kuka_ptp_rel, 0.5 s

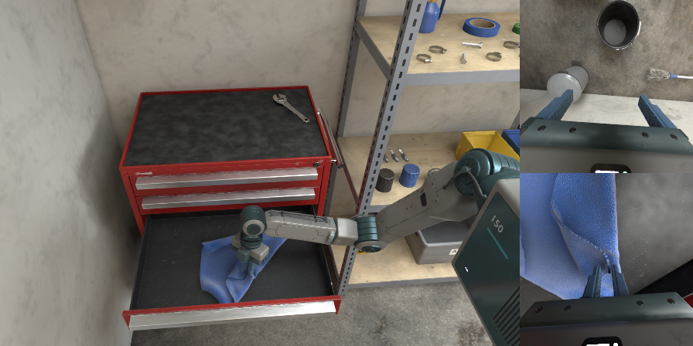R joints 21 20 83 27 -98 -51, 603 -370 711, 11 14 -98, -77 64 0, 17. L joints 48 0 68 0 -116 0, 724 240 871, 0 0 -100, 0 100 0, 110. Torso joints 704. Camera 615 338 1779, -6 -74 -68, -100 8 0

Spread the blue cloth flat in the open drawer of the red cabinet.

R: PTP_REL {A1 -0.11, A2 -0.20, A3 -0.53, A4 -0.19, A5 0.53, A6 -0.23}
R: GRIP(0.0)
